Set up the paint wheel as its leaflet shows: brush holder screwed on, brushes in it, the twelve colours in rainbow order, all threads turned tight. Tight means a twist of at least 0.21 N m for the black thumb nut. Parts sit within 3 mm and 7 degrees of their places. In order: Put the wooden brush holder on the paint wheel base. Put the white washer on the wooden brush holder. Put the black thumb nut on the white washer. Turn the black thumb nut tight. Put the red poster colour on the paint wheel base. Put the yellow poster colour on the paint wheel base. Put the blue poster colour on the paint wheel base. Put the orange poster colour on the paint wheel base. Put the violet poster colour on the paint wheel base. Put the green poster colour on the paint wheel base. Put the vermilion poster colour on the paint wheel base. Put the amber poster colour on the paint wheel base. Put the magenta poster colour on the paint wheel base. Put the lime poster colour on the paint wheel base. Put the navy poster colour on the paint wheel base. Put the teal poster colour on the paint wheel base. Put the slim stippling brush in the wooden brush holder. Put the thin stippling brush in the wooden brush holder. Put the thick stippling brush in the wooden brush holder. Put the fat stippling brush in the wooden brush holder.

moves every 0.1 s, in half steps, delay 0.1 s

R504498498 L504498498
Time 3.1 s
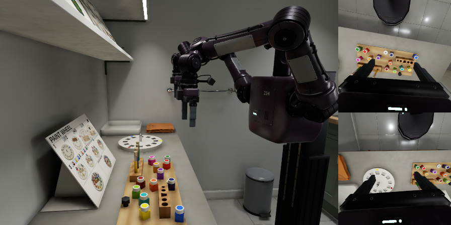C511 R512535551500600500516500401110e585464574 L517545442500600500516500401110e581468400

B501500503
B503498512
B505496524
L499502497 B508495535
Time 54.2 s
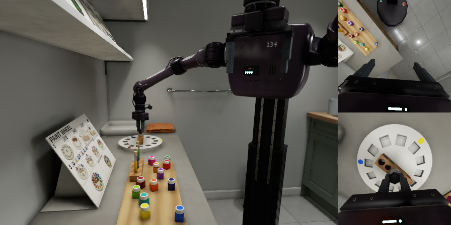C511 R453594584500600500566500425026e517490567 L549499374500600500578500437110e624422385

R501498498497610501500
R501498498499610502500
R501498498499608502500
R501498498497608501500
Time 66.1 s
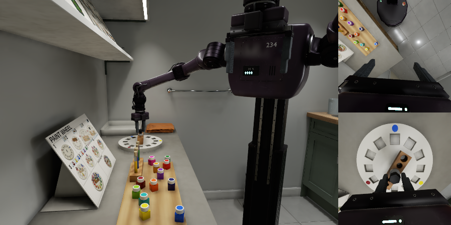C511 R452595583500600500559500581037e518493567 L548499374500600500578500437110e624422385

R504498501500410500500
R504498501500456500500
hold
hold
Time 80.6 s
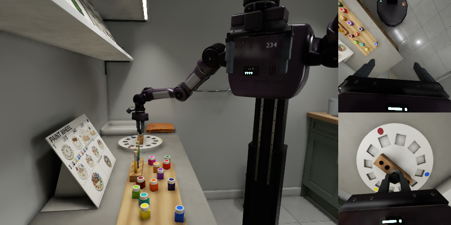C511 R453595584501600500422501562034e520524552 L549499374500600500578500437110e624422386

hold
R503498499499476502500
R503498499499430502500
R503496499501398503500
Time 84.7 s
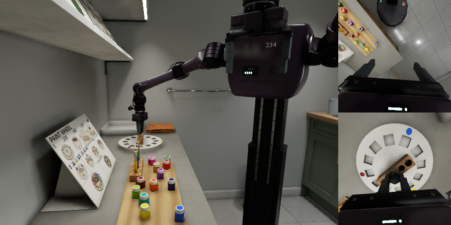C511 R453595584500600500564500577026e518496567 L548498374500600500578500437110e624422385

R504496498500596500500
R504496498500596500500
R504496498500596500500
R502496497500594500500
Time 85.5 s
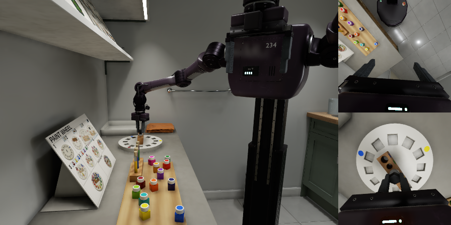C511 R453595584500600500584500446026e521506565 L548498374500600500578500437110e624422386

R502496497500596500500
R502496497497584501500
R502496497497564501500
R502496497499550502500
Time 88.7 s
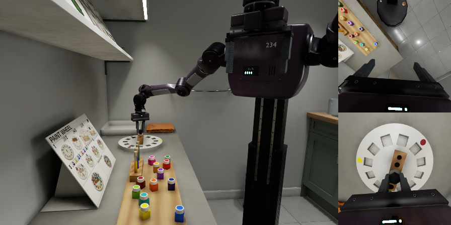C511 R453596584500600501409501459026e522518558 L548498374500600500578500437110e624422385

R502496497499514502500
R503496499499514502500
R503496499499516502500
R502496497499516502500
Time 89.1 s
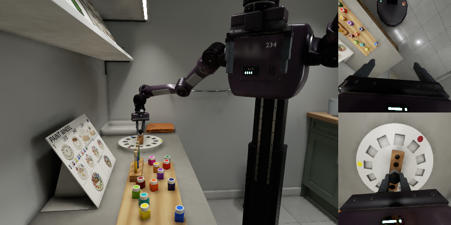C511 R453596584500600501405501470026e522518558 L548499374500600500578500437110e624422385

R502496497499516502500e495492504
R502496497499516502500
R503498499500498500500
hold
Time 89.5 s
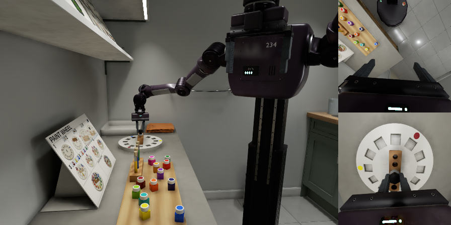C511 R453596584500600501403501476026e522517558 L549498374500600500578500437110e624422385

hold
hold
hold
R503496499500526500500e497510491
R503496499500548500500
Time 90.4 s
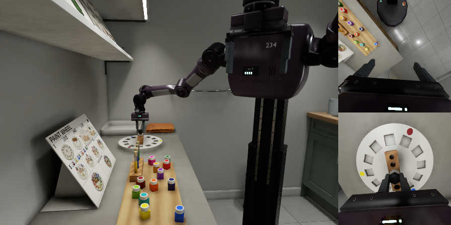C511 R453596584501600501400501497026e522519557 L548498374500600500578500437110e624422385

hold
R503496499500502500514
hold
hold
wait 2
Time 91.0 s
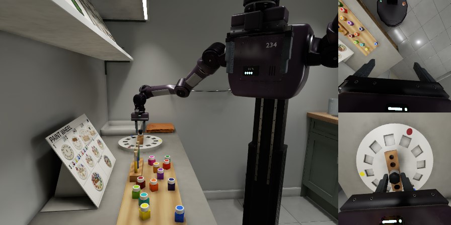C511 R453595583501600501400501498040e521519557 L549499374500600500578500437110e624422385

R504500501
R502488501499500502500e499484512
R499468502501500503500e500448536
R502456501499498502500e499428545
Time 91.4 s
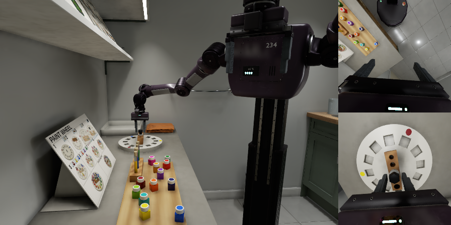C511 R452592584499600501400499498040e522514561 L548499374500600500578500437110e624422386

R510462473498486499500e507442536
R514474435500470500500e518466527
R522486409500456500500e526478522
R531494398498450499500e524476521
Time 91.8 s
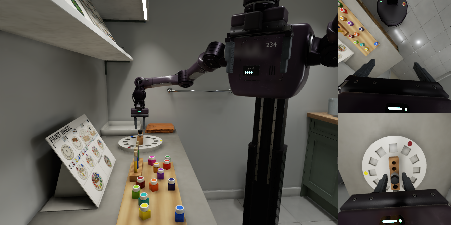C511 R454587572499600501403500478040e527505568 L549499374500600500578500437110e624422385

R536496395498446499500e517464521
R538498396499444502500e502452518
R537500397499444502500e489446512
R538500396500444500500e472446503
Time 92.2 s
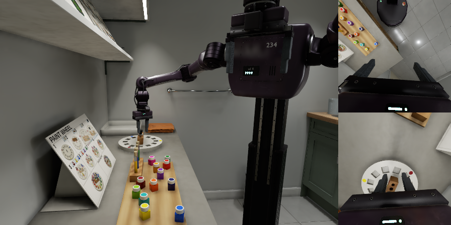C511 R462587548499600500420500440040e528495572 L549498374500600500578500437110e624422386

R539500394500444500500
R538498396498444499500
R535498396497446501500e456476483
R538500396499446502500e444472475
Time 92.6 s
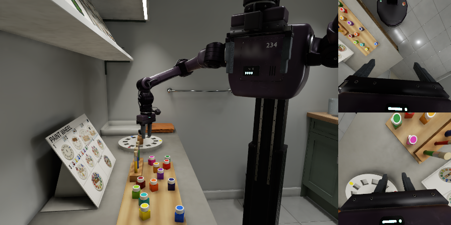C511 R470587525500600500452500412040e521488570 L548499374500600500578500437110e624422386

R538500396500444500500e439480469
R534500398500444500500e427478454
R530500397500446500500e414464438
R532502397500446500500e412466427
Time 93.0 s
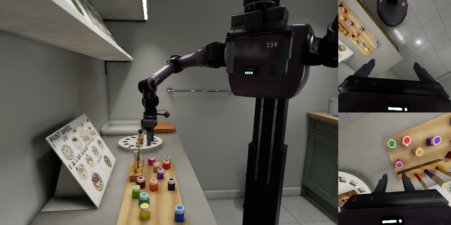C511 R477588502499600501493501400040e505482560 L549498374500600500578500437110e624422386

R533504392498446499500
R530506393498446499500
R523506393499444502500
R517510391499444502500
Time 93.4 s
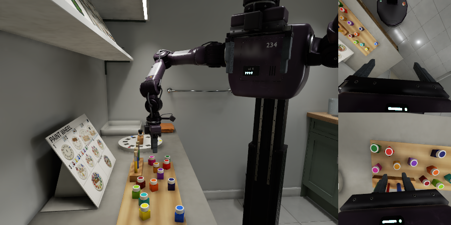C511 R483590478500600500535500406040e489480540 L548499374500600500578500437110e624422386

R504518392500446500500
R486526397500446500500
R468532411500450500500
R454534431500456500500
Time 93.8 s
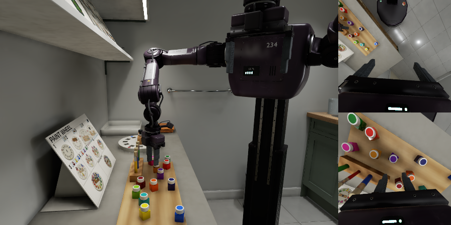C511 R480596455500600501570501428040e480481515 L548499373500600500578500437110e624422386

R456532451497466501500
R464524467497480501500
R479512481499490502500
R494502494
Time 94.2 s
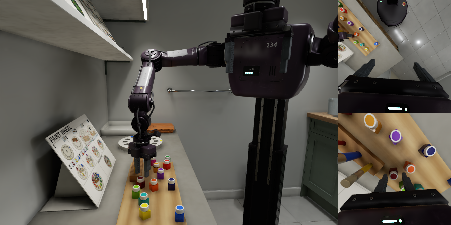C511 R472602447500600500582500442040e480484504 L548499374500600500578500437110e624422386

hold
hold
R502498501
hold
hold
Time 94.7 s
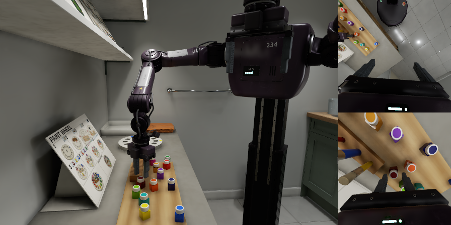C511 R472602447500600500582500442040e480484504 L549498374500600500578500437110e624422386

R502500501
hold
R502498501
hold
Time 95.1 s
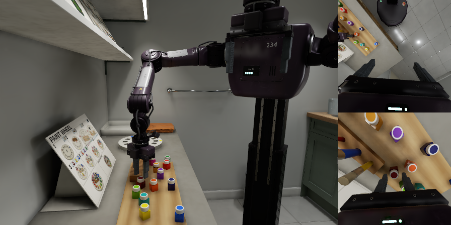C511 R471602447500600500582500442040e480484504 L548499374500600500578500437110e624422386

hold
R500508500500498500500
R499520502
R499522502
R502518501
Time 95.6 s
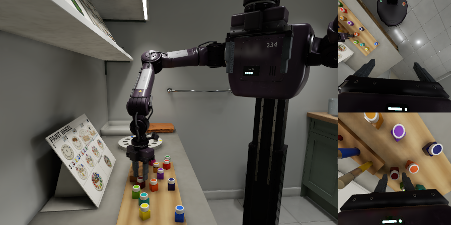C511 R471606447500600500582500443040e480486503 L548499374500600500578500437110e624422386

Re502514494
R503500499500500500500
hold
hold
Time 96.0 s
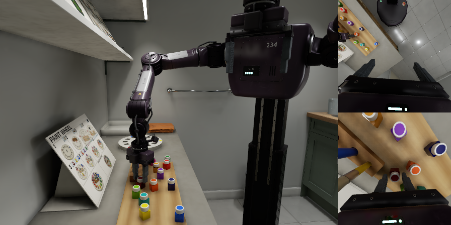C511 R471607447500600500582500443040e480488503 L548498374500600500578500437110e624422386

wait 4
R504498501
hold
hold
hold
R502498501500500500460
hold
hold
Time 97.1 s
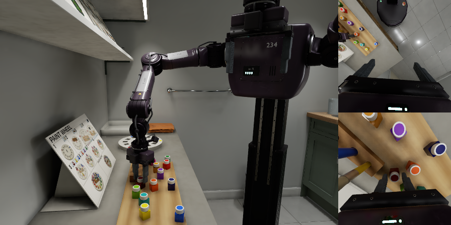C511 R471607447500600500582500443040e480488503 L548499374500600500578500437110e624422386

hold
hold
hold
hold
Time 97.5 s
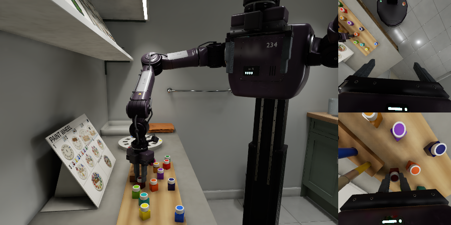C511 R471607447500600500582500443025e480488503 L548499374500600500578500437110e624422386

hold
R503482502
R505456503
R514434519
R528418545
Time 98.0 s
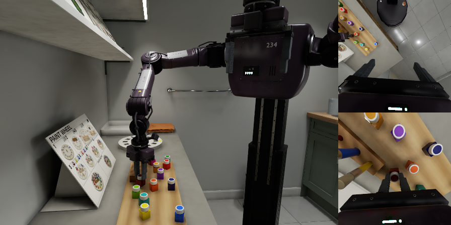C511 R471601448500600500582500443025e480484508 L548499374500600500578500437110e624422386

R542430571500496500500
R555460591
R553484605500496500500
R539496612503494499500
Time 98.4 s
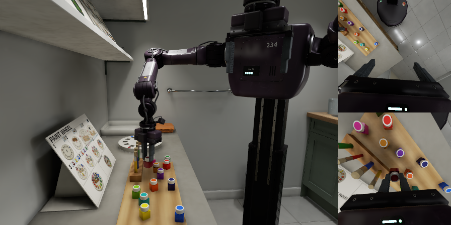C511 R481589464500600499583500445025e485480531 L549498374500600500578500437110e624422386

R518500618503494499500
R496498618500494500500
R476494616500494500500
R461494613500494500500e570502573
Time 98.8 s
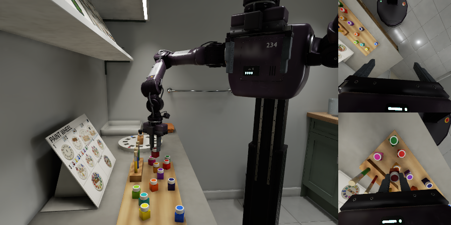C511 R482589490500600500586500449025e499479554 L548499374500600500578500437110e624422386

R450494608500494500500e559502556
R444492602500494500500e547504538
R440494602502494501500
R437496602502494501500
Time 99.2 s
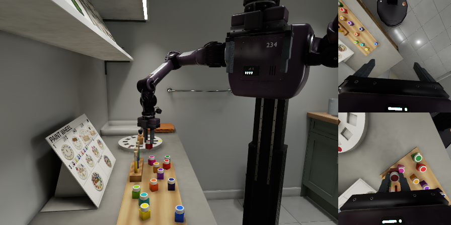C511 R470587514500600499588499453025e511480565 L549499374500600500578500437110e624422386

R437500602
R438506601500496500500e498500496
R439516599501494503500e487504491
R443526597501494503500e474502481
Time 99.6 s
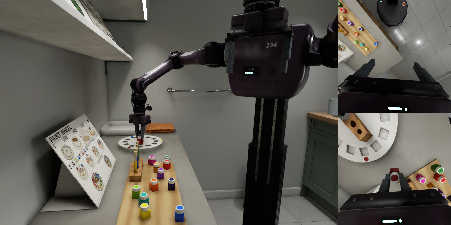C511 R456589537501600499590499456025e511479565 L548498374500600500578500437110e624422385

R450534589502494501500
R456538577
R466536559502498501500
R477528542e460500459
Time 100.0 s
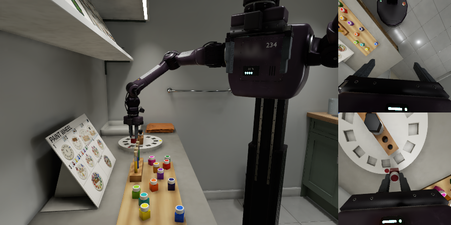C511 R445597556501600500591499459025e502480558 L548498374500600500578500437110e624422386

R488516526e471498468
R499506512
R503498502499500502500
hold
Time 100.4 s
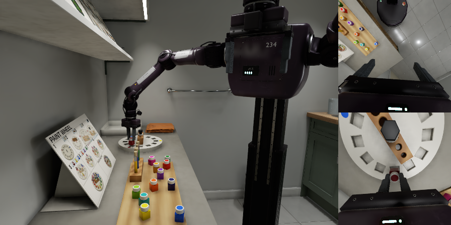C511 R442601560500600500591500460025e499479554 L548499374500600500578500437110e625422385

hold
hold
hold
R503500499
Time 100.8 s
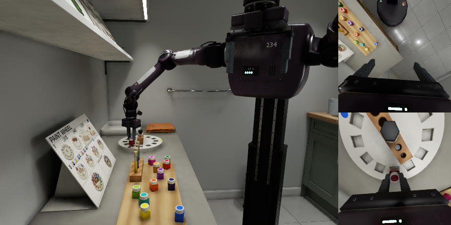C511 R442601560500600500591500460025e499479554 L548498374500600500578500437110e624422385

R504502501500498500500
R504504501
R504506501
R504508501
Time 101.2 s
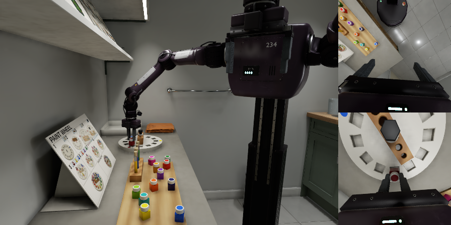C511 R442602560500600500592500461025e498480553 L549499374500600500578500437110e624422385

R503508499
R503508499
R502508501
R504508501
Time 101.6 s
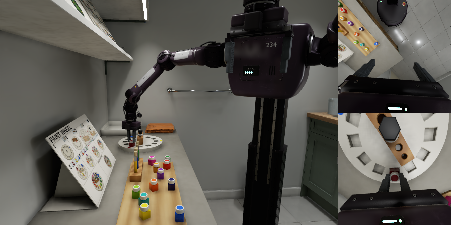C511 R442605560500600500592500460025e496480551 L548499374500600500578500437110e624422385

R504506501
hold
R503496499
hold
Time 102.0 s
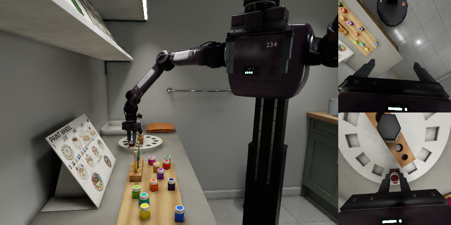C511 R442606560500600500592500460025e496481551 L549499374500600500578500437110e624422385

hold
hold
hold
hold
R503498499500500500515
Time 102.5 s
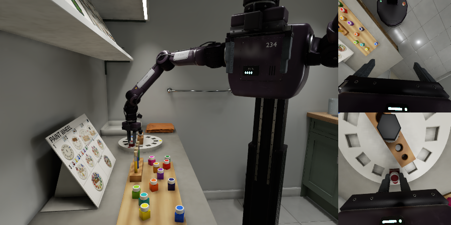C511 R442606560500600500592500460025e496481551 L549499374500600500578500437110e624422385

hold
hold
hold
hold
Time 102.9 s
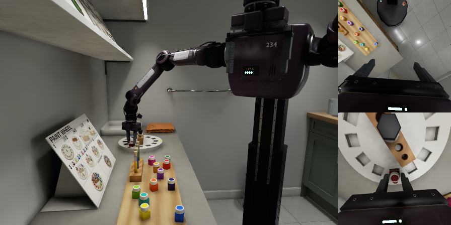C511 R442606560500600500592500460040e496481551 L548499374500600500578500437110e624422385

hold
R503492499
R503470499
R503448492
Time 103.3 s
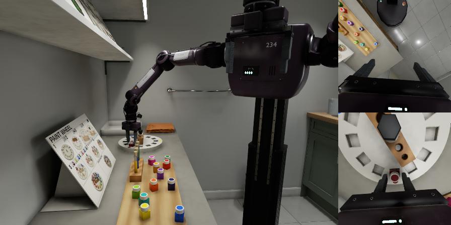C511 R442603560500600500592500461040e497480553 L548499374500600500578500437110e624422385

R504452455500494500500
R504466411500486500500
R501480386500482500500
R500492380500482500500
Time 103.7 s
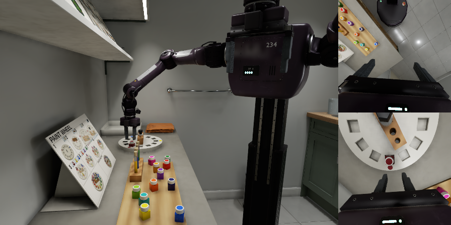C511 R442596544500600500595500469040e500478555 L549498374500600500578500437110e624422385

R500496380500480500500
R502496381500480500500
R504494382500480500500
R504494382500480500500
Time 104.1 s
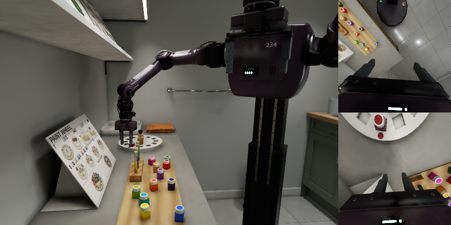C511 R441595517500600500599500484040e493480547 L548499374500600500578500437110e624422385

R504494382500480500500
R505496381500480500500
R506496379500480500500
R508496383500480500500
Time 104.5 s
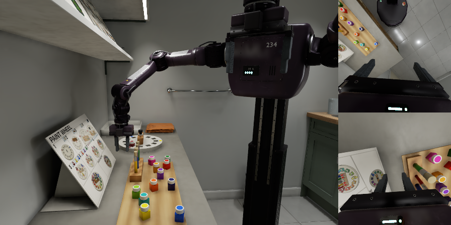C511 R442595490500600500600500499040e486483534 L548499374500600500578500437110e624422385

R512496383499480502500
R517496384500480500500e477510412
R520496383500480500500e481506406
R522496383499480502500
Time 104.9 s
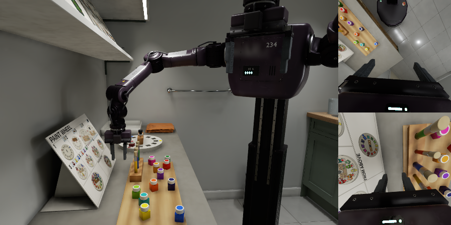C511 R445594464500600500599500515040e481484516 L548498374500600500578500437110e625422385

R531498388500480500500
R538498388500480500500
R544498390500480500500
R549500393499480502500
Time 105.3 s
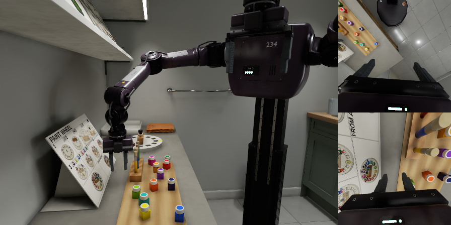C511 R452595439500600500595500530040e480487497 L548499374500600500578500437110e625422385

R559502397499480502500e516510407
R565504402500480500500e525506408
R572506406500480500500
R578510415500480500500
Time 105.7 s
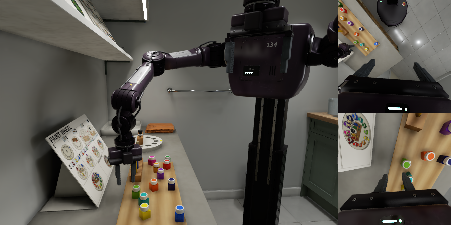C511 R466596416500600500590500544040e485489478 L548498374500600500578500437110e625421386

R575512427499482502500
R565514442499486502500
R546518463500490500500
R528520480
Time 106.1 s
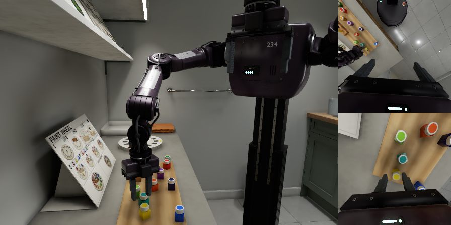C511 R479600403500600500584500554040e491493466 L549499374500600500578500437110e625421386

R513514492
hold
hold
hold
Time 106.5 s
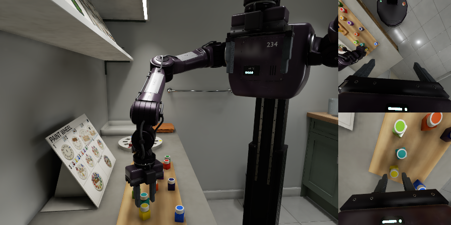C511 R481602402500600500584500554040e493494465 L549499374500600500578500437110e625421386

hold
hold
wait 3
R499508504
R498520506499498502500
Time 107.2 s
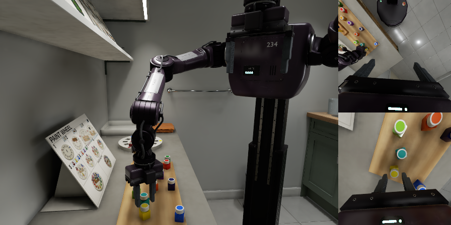C511 R480602401500600500584500554040e493495465 L549499374500600500578500437110e625421385

R501522506
R503518502
R502510501
R502502501
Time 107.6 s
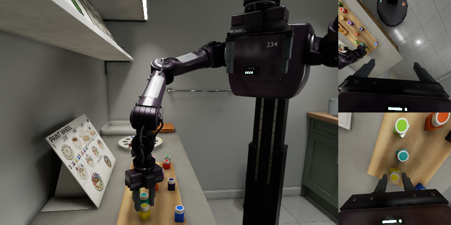C511 R480607402500600500583500555040e494497464 L549499374500600500578500437110e625421385

hold
hold
R502498504498500499460
hold
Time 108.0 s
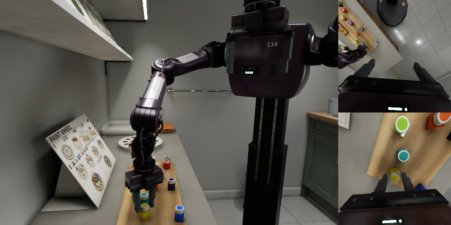C511 R480607402500600499583501555040e494497464 L549499374500600500578500437110e625421385

hold
hold
hold
hold
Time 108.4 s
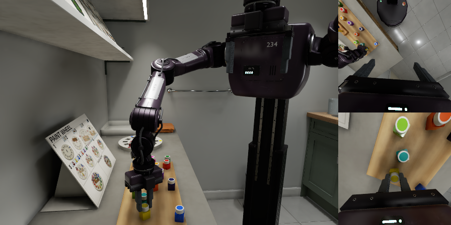C511 R480607402500600499583500555025e494497465 L549499374500600500578500437110e625421385

R503492502
R502468504502500501500
R501440513
R502418537501502498500e463446541
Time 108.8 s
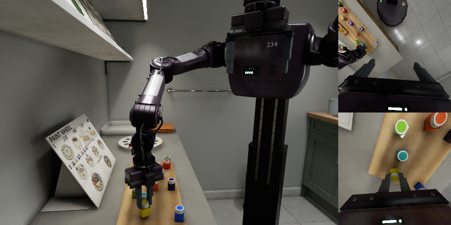C511 R480601403499600500583501555025e491493467 L549499373500600500578500437110e625421385

R501412563501504498500e456444567
R501430592500506500500e456458591
R500458615500508500500
R501482625501508498500
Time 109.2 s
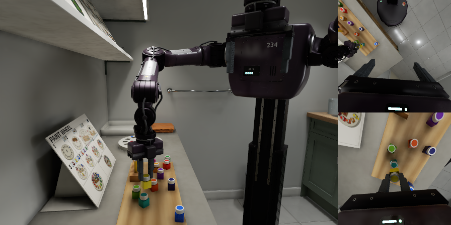C511 R480586422499600499586501551025e481483489 L549498374500600500578500437110e625422386

R501496625501510498500
R501502625501510498500
R503504626501510498500
R502504624500508500500
